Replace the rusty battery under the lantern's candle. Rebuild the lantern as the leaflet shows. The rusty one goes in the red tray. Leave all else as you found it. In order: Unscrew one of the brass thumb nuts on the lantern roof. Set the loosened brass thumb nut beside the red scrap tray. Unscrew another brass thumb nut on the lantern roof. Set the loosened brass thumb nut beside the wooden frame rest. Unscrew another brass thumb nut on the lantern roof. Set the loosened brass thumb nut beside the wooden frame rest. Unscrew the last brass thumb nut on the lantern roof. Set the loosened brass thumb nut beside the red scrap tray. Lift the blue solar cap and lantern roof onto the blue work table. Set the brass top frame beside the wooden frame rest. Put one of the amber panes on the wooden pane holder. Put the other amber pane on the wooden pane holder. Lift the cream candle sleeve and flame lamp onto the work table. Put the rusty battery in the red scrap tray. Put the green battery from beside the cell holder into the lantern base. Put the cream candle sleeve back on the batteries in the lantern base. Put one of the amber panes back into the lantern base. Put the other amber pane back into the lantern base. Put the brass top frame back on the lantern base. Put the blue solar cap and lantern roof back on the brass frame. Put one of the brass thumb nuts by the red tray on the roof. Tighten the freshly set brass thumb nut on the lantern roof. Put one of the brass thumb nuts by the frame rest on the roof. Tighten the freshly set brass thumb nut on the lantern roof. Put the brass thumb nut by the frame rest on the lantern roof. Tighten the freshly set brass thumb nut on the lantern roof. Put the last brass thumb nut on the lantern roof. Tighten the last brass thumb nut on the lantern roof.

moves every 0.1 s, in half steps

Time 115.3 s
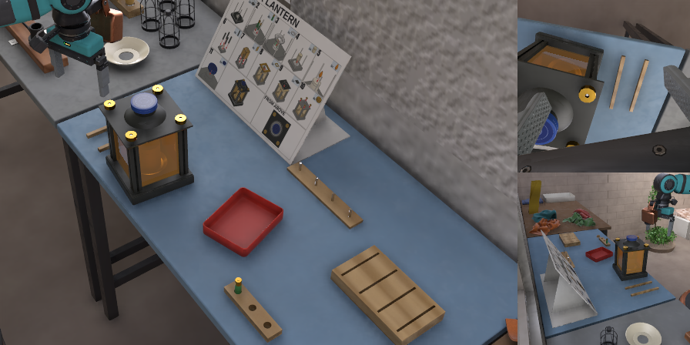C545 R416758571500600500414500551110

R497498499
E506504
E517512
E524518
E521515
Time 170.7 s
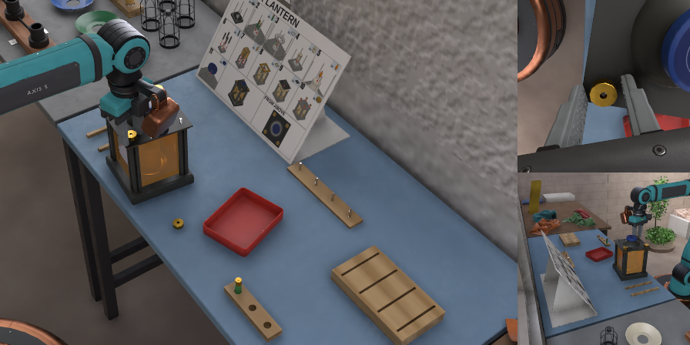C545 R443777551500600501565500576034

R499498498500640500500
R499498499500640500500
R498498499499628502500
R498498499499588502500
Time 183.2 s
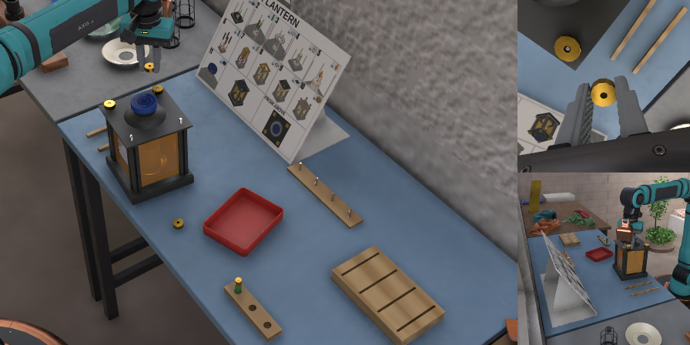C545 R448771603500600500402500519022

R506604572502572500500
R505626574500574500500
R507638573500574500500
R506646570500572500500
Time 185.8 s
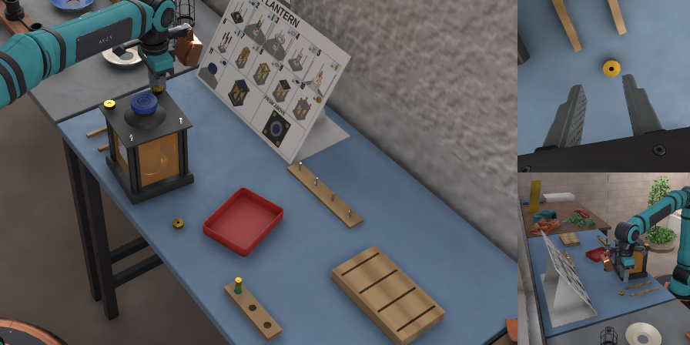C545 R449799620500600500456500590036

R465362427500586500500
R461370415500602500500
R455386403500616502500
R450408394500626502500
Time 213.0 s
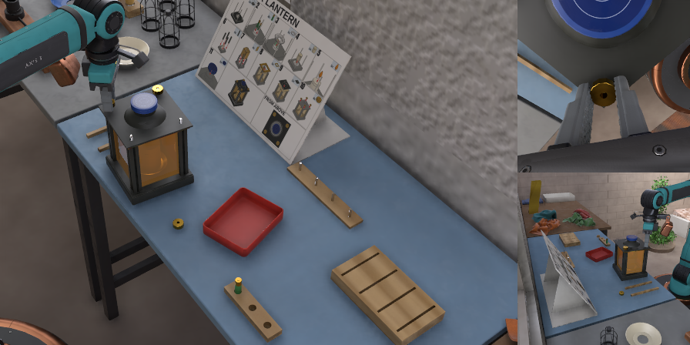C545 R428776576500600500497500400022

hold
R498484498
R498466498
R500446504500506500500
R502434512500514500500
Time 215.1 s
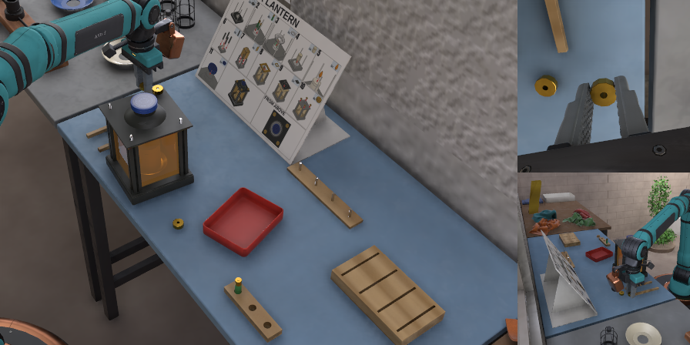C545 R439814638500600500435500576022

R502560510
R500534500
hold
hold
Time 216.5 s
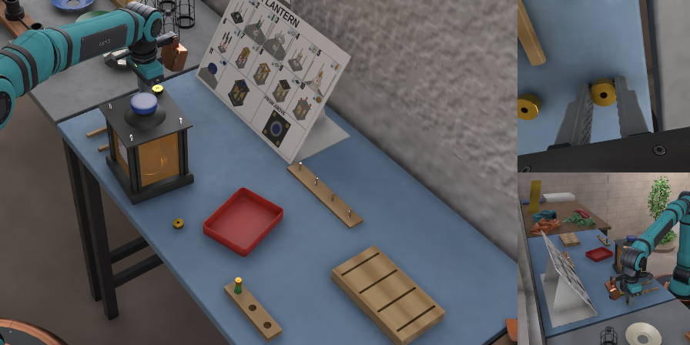C545 R440823639500600500441500580023

hold
hold
hold
R501484498
R500466497
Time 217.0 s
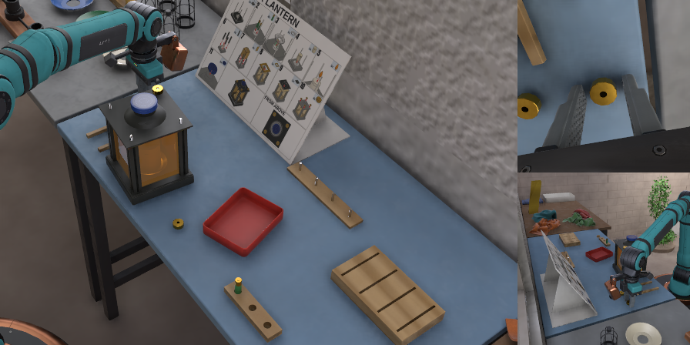C545 R440822639500600500441500580036

R502434491500506500500
R503406482500516500500
R511386461500544500500
R517374437502574501500
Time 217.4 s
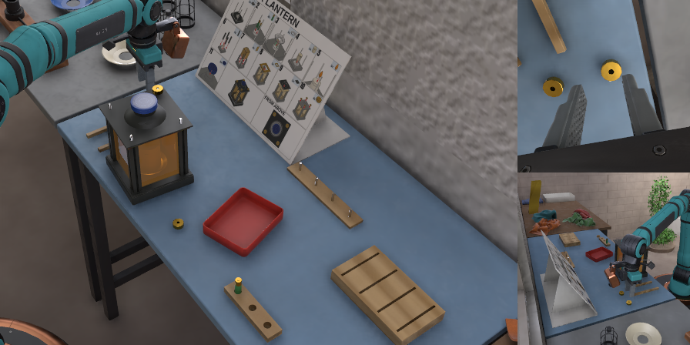C545 R441807636500600500452500588036

R524372411500602500500
R527372398500618500500
R530378390500630500500
R530382387500636500500
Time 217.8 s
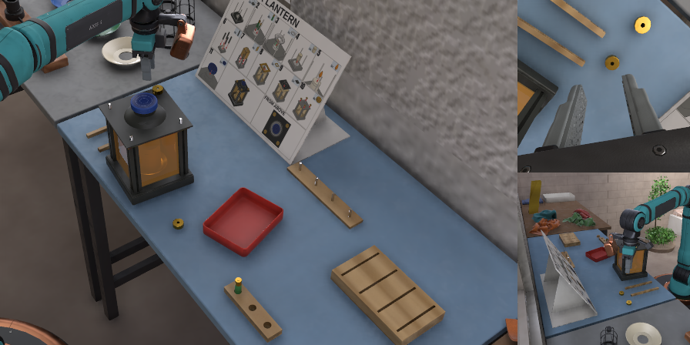C545 R445786620500600501518499598036

R533392383498640500500
R533404382498640501500
R531422387498634501500
R528440395498626501500
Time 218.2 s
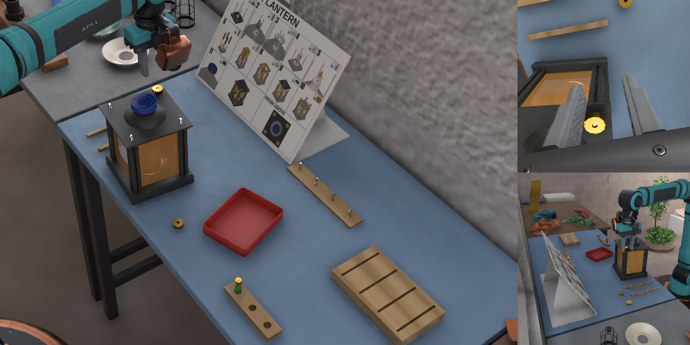C545 R451771601500600501583499556036

R523458413499604502500
R517472436498578499500
R510486461498548499500
R505492481
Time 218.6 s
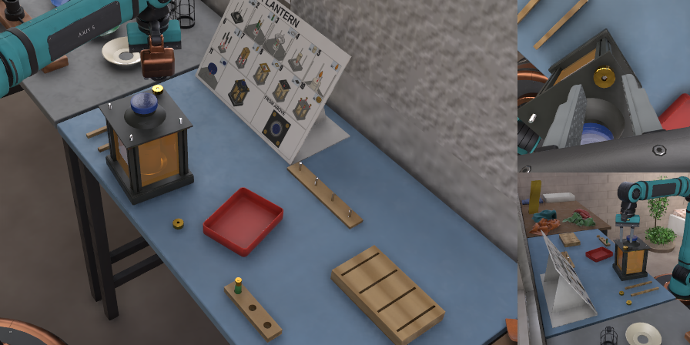C545 R453767591500600501599500516036

hold
R499498496500502500500
R498498498
hold
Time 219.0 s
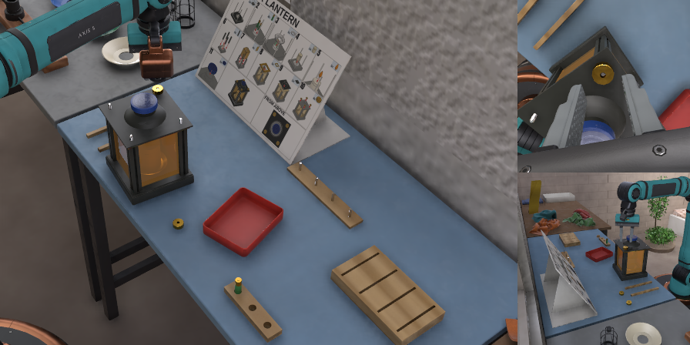C545 R454767590500600500599500514036

R498502500
R498512500
R498526500
R498540498
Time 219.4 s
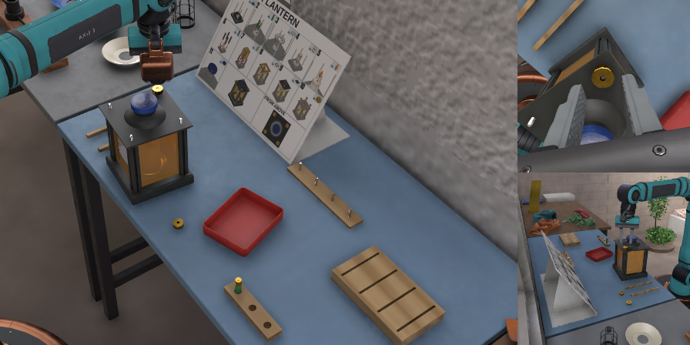C545 R454769590500600500599500514036

R498548498
R498544498
R496534497
R498518500
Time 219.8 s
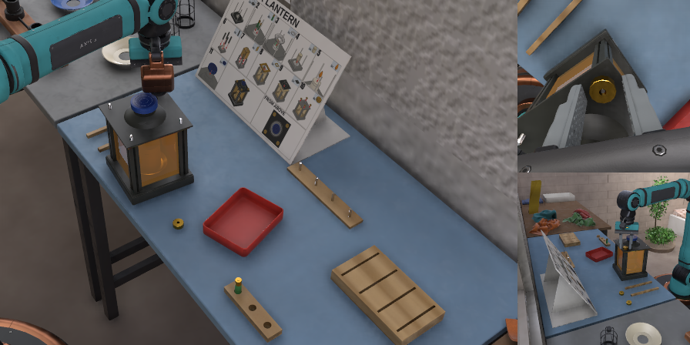C545 R454777590500600500599500514036

hold
hold
hold
R498498498500500500464
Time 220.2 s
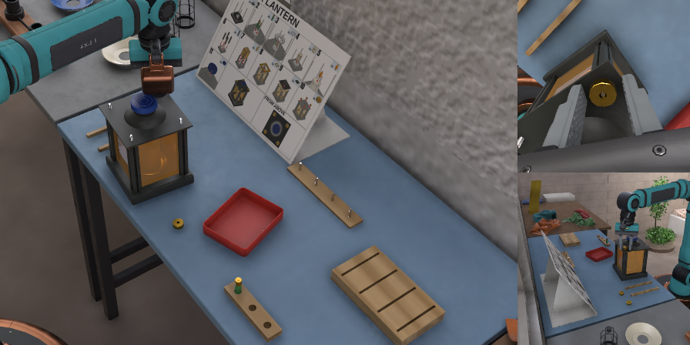C545 R454777590500600500599500514034

hold
hold
hold
R498498498500498500500
R498498498500468500500
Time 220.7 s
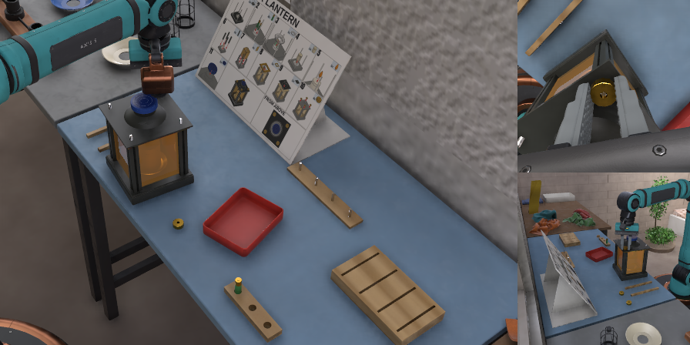C545 R454777590500600500599500515022

R498498498500424500500
R498498498500386500500
R499498498500366500500
R499498497500362500500
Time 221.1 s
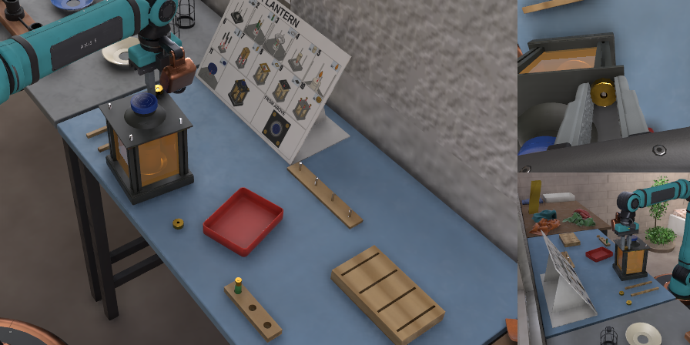C545 R454777590500600500572500569022

R498498499500360500500
R499498498500360500500
R499498498499360498500
R499498498501360497500
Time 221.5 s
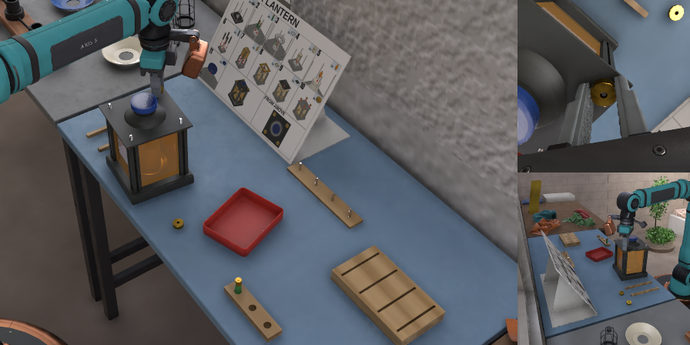C545 R453777590500600500500500600022

R500498498500360498500
R498498498500360498500
R499498497500360500500
R499498497500360500500
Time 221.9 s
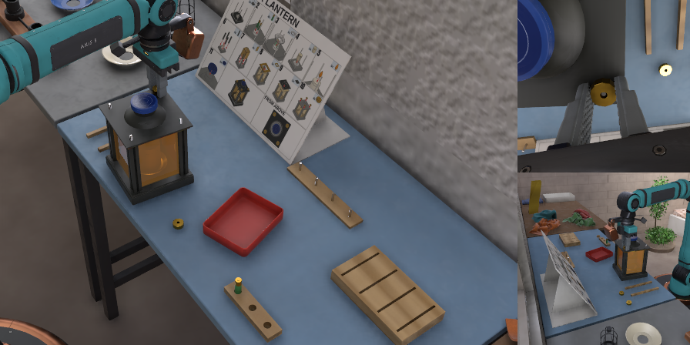C545 R454777590500600500427500569022

R498498499500360500500
R499498498500362500500
R499498498500362500500
R499498498500360500500
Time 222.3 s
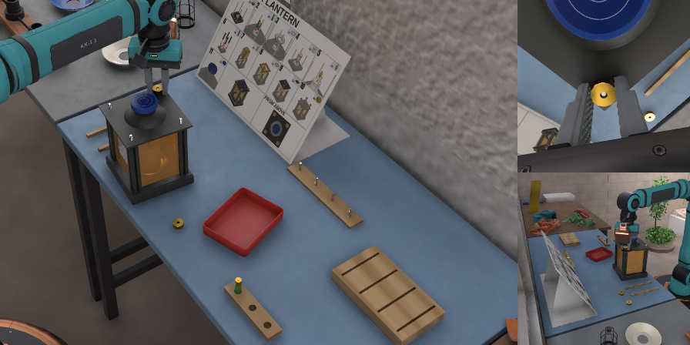C545 R454777590500600500400500496022

R500498498500360500500
R498498498500360500500
R499498497500360500500
R499498497500360500500
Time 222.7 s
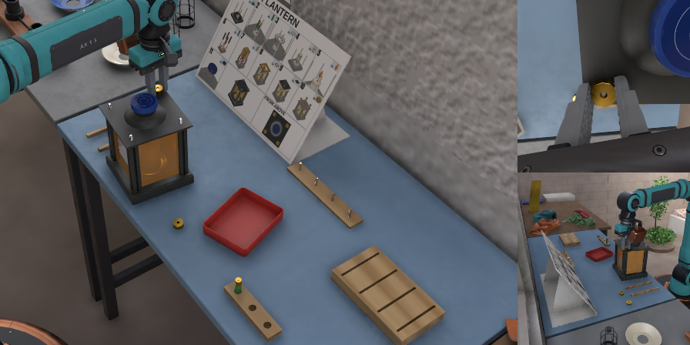C545 R454777590500600500434500425022

R499498499500360500500
R499498498500360500500
R499498498500360500500
R500498498500360500500
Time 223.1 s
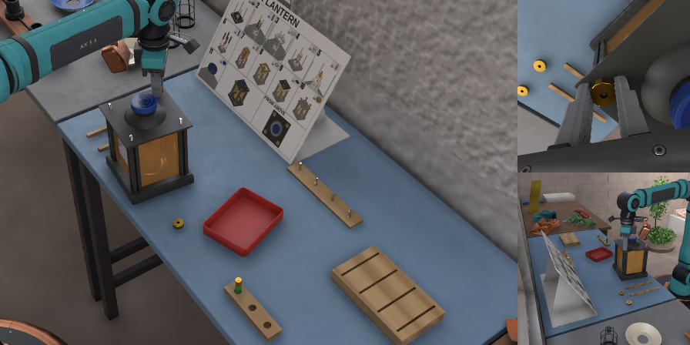C545 R454777590500600500509500400022

R500498498500362500500
R498498498500392500500
R499498497500436500500
hold
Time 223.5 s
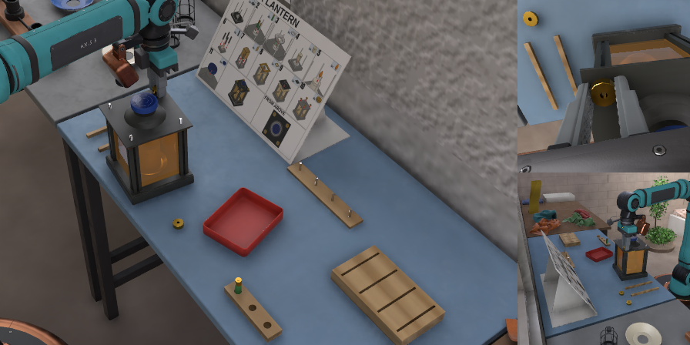C545 R454777590500600500561500421022

hold
hold
hold
R498498499500500500512
hold
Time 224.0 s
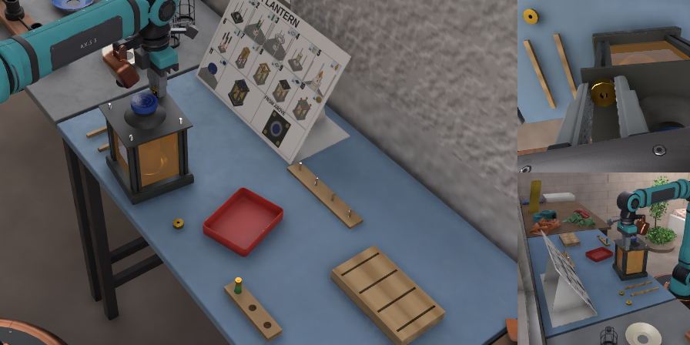C545 R454777590500600500562500422023

hold
hold
R498496499500514500500
R498496499500554500500
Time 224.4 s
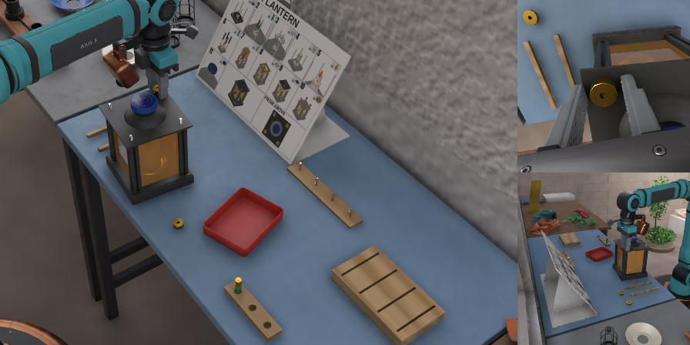C545 R454777590500600500559500419034

R498498499500596500500
R498498499500626500500
R499498497500636500500
R499498498500640500500
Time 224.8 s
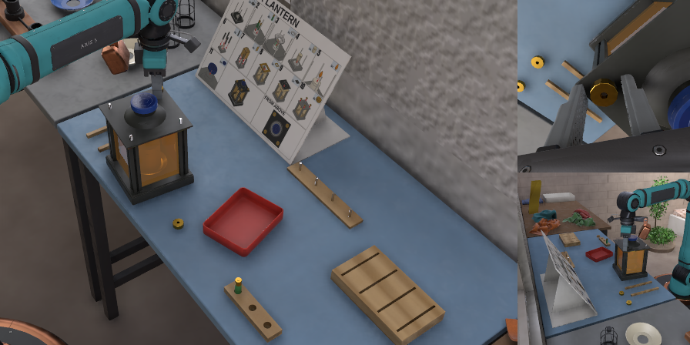C545 R454777590500600500494500400034

R498498498502640500500
R498498498502640500500
R497496499502640499500
R499496498500640500500
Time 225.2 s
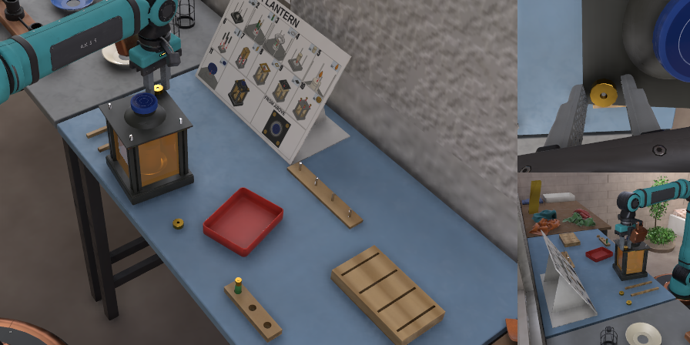C545 R454777590500600500424500435034

R499498499500640500500
R498498499500640500500
R498498499500640500500
R498498500500638500500
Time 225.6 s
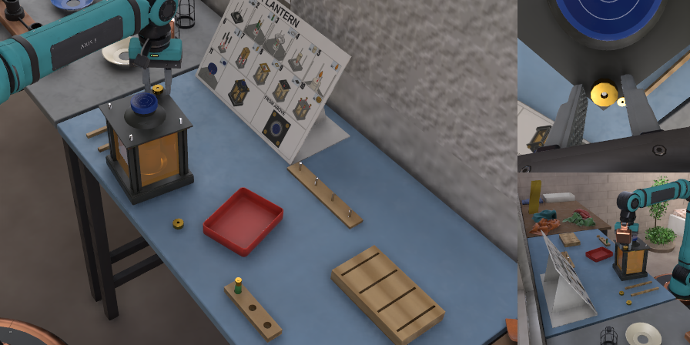C545 R454777590500600500401500510034

R498498498500638500500
R498498498500640500500
R497496499500640500500
R499496498500640500500
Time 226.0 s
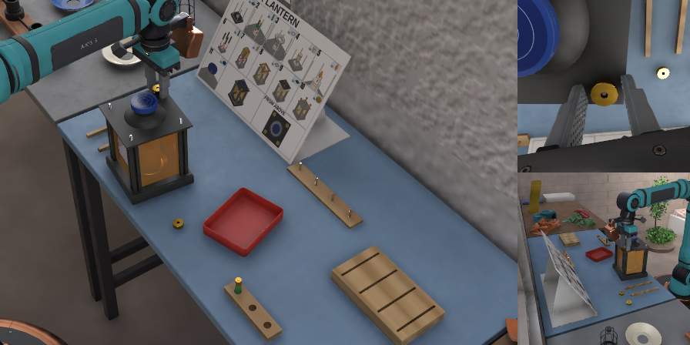C545 R454777590499600500438500579034

R499498499500640500500
R498498499500640500500
R498498499500640500500
R498498500500638500500
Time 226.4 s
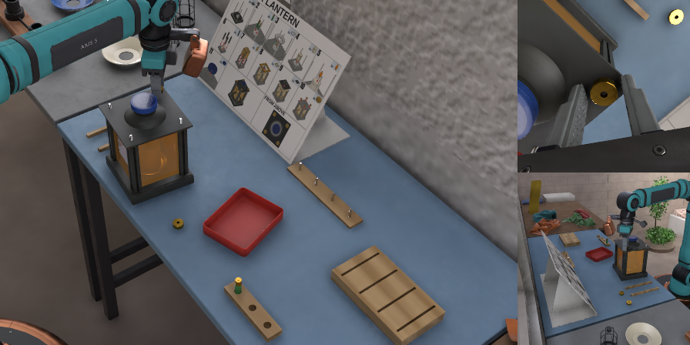C545 R454777590499600501514499599034

R498498498498638500500
R498498499498638500500
R497498499498640501500
R499498498500640500500
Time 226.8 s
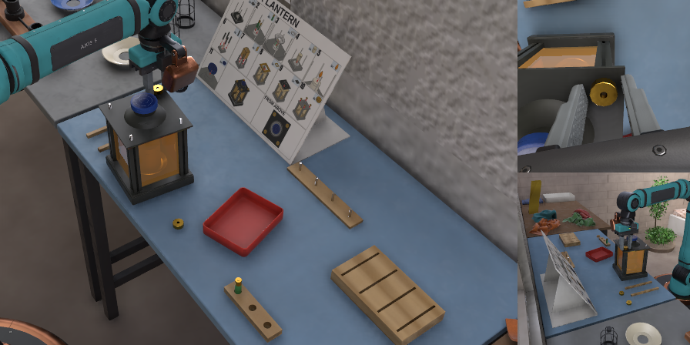C545 R454777590500600500581500559034

R499498499500640500500
R498496499500634500500
R498496499500600500500
hold
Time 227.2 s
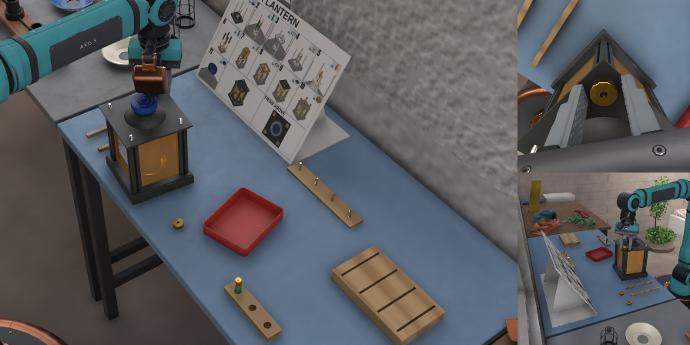C545 R454777590500600500600500493034

R498498498500520500500
hold
hold
hold
R500498498500500500466
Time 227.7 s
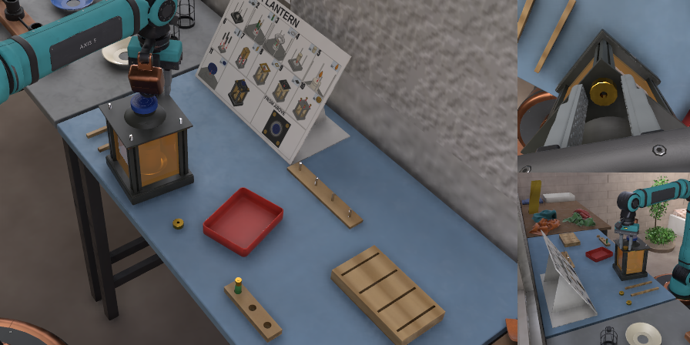C545 R453777590500600500599500488034

hold
hold
hold
R500498500500480500500
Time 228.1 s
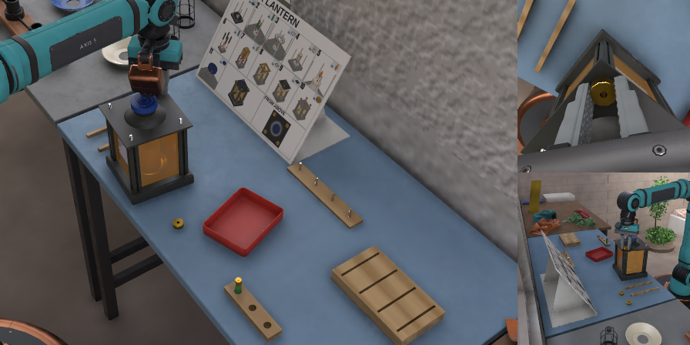C545 R453777590500600500599500488022

R500498500500438500500
R498498500500396500500
R498498500500370500500
R498498500500362500500
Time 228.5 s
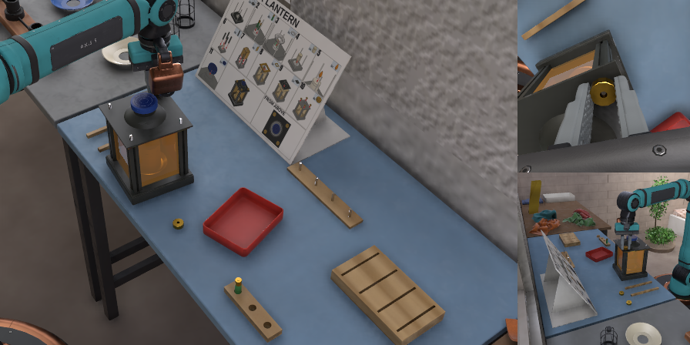C545 R454777590500600500590500543022

R498498499500360500500
R498498499500360500500
R499498499501360499500
R499498498502360499500
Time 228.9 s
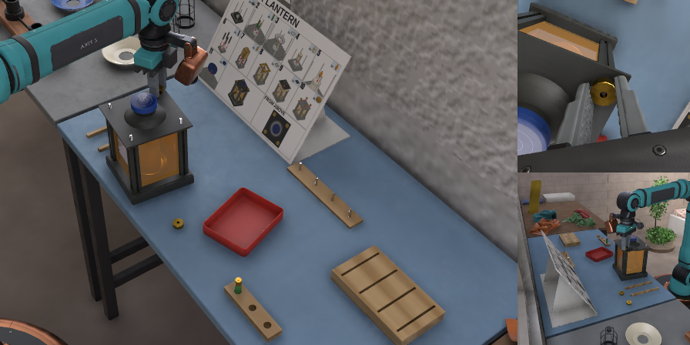C545 R454777590500600500541500591022

R499498498502360499500
R498498498500360498500
R498498498500360498500
R498498498500360498500
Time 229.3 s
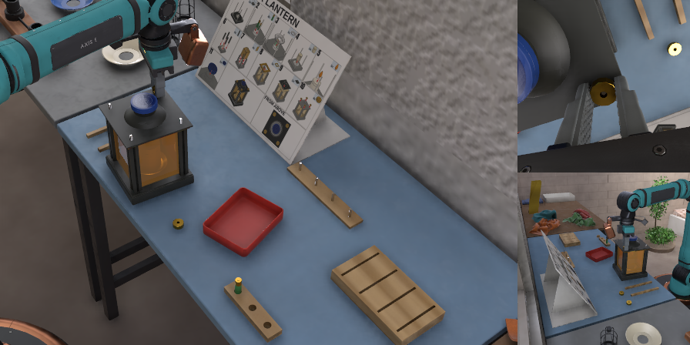C545 R454777590500600500453500588022

R499498497500360500500
R498498499500360500500
R499498499500362500500
R499498498500362500500
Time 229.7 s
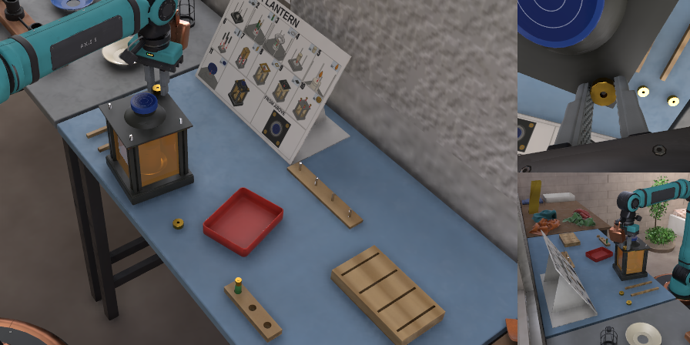C545 R454777590500600500404500527022

R499498496500360500500
R500498498500360500500
R498498498500360500500
R499498498500360500500
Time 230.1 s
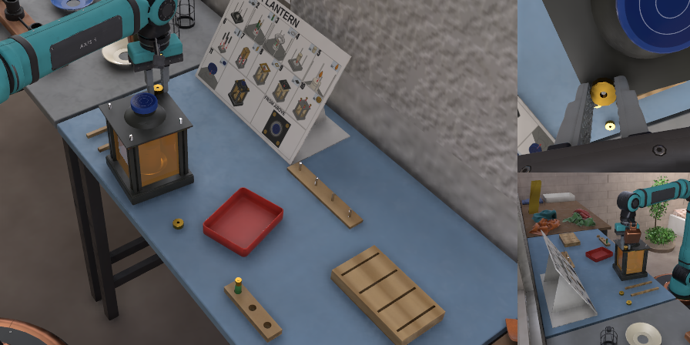C545 R453777590500600500414500450022

R499498497500360500500
R500498497500360500500
R500498497500360500500
R501498497500360500500
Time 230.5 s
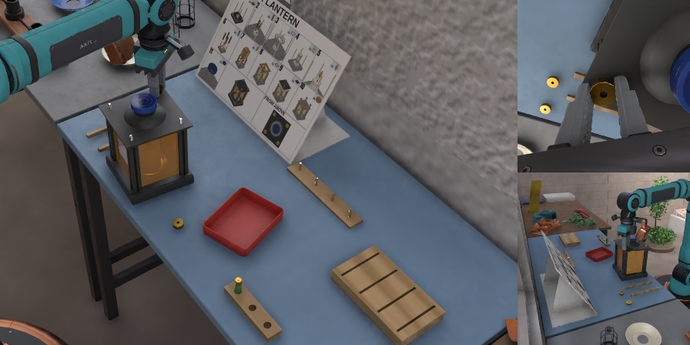C545 R453777590500600500477500403022

R499498498500360500500
R500498498500362500500
R500498498500372500500
R501498498500410500500
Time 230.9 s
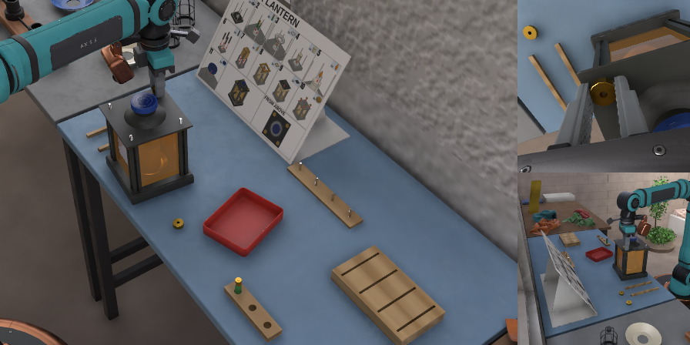C545 R453777590500600500551500414022

R501498498501452498500
hold
hold
hold
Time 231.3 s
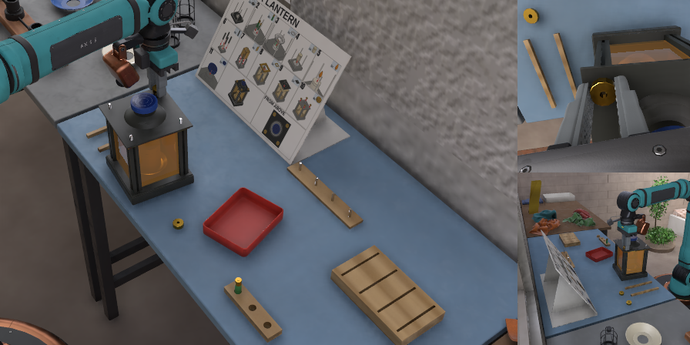C545 R453777590500600500562500422022

R500498500500500500512
hold
R498498499
R497496498501530498500
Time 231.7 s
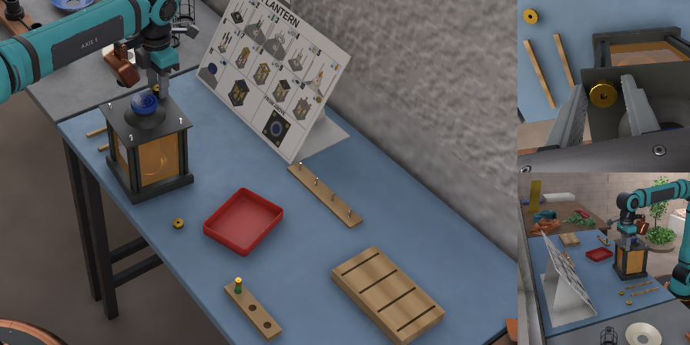C545 R454777590500600500562500422034

R497496498501574498500
R498498499500614500500
R498498499500634500500
R498498499500640500500
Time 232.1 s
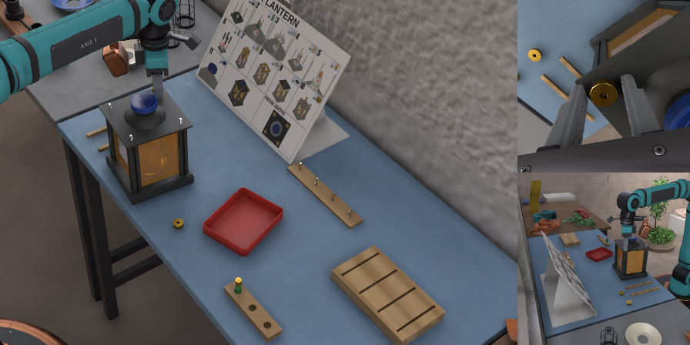C545 R454777590500600500505500400034

R498496498500640500500
R498498498500640500500
R499498498502642499500
R499498498502642499500
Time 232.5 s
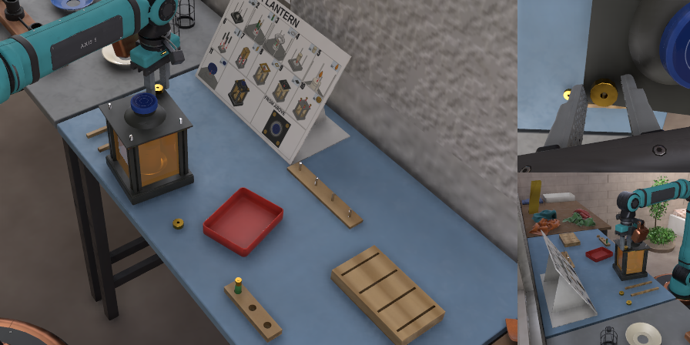C545 R454777590500600500431500428034

R499498498502642499500
R498498499500642500500
R498498499500642500500
R498498499500640500500
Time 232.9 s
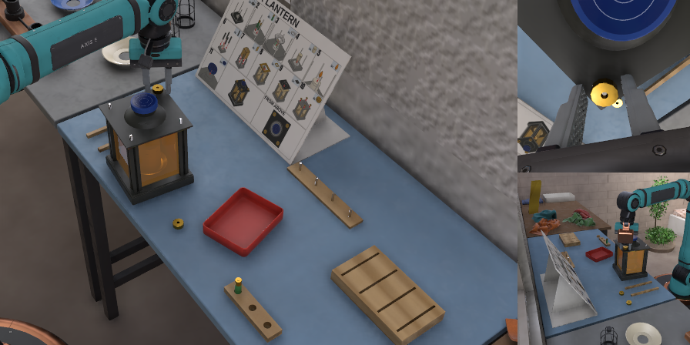C545 R454777590500600500400500501034

R498496498502640500500
R498496498502640500500
R497496499500642500500
R497498499500642500500
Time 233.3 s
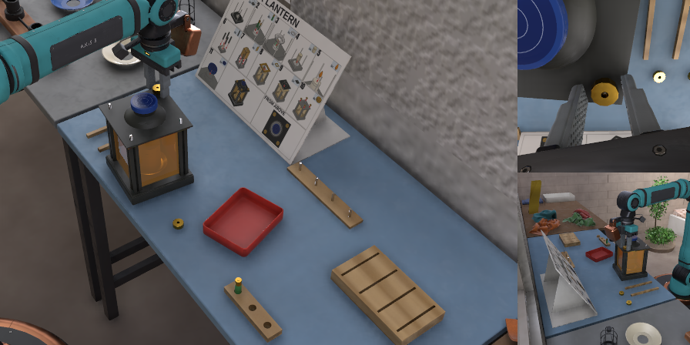C545 R454777590500600500432500573034

R499498498500642500500
R498498499500642500500
R498498499500642500500
R498498500500640500500
